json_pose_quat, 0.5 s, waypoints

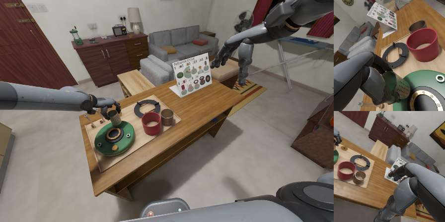R 439 -244 485, 0 0 -100, 97 25 0, 96, tips 17 -13 122, 29 106 123, 6 107 125, -18 107 121. L 588 244 181, 0 1 -100, -77 63 0, 48, tips 17 -12 124, 26 -76 125, 6 -78 124, -13 -42 57. Camera 130 -10 659, 68 -8 -73, -12 -99 0
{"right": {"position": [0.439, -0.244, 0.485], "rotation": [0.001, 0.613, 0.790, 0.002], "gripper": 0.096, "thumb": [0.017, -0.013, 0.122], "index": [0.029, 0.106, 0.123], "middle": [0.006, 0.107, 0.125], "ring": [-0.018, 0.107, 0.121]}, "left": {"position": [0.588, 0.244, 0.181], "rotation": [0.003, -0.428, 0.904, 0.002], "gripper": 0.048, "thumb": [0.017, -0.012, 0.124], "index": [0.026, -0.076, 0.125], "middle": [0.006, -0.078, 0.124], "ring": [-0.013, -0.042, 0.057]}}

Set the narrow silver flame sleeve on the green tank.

{"right": {"position": [0.439, -0.244, 0.486]}, "left": {"position": [0.523, 0.259, 0.171], "rotation": [0.003, -0.357, 0.934, 0.003], "gripper": 0.034, "thumb": [0.018, -0.028, 0.122], "index": [0.025, -0.067, 0.124], "middle": [0.006, -0.069, 0.123]}}
